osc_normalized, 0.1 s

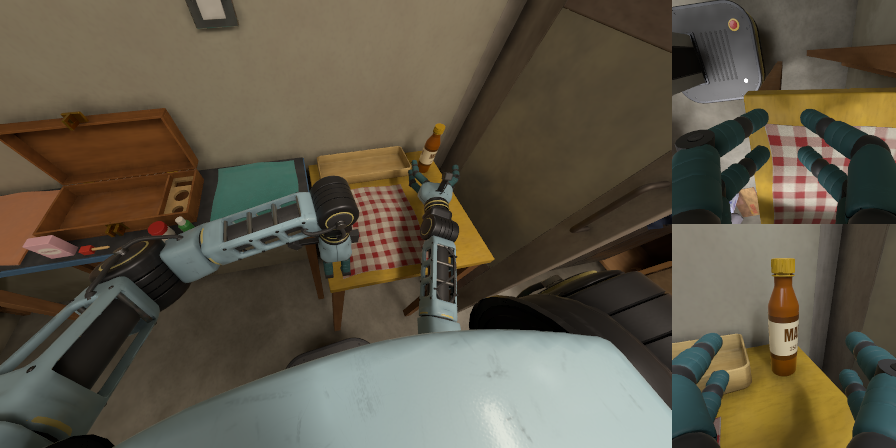R 520 -441 88, 89 -45 -5, -45 -89 1, 101, tips 19 -59 131, 19 59 131, -19 59 131, -19 -59 131. L 332 -79 67, 0 0 -100, 99 -13 0, 25, tips 19 21 131, 19 -20 131, -19 -20 131, -19 20 131. Base. Camera 120 -21 568, 52 -15 -84, -28 -96 0

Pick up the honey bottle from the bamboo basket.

[0.015, -0.005, -0.003, 0.000, 0.000, 0.000, -0.81, 0.000, 0.000, 0.000, 0.000, 0.000, 0.000, 0.000, 0.000, 0.000, 0.000, 0.000, 0.000, 0.000, 0.000, 0.000, 0.000, 0.000, 0.000, 0.54, 0.000, 0.000, 0.000, 0.000, 0.000, 0.000, 0.000, 0.000, 0.000, 0.000, 0.000, 0.000, 0.000, 0.000, 0.000]
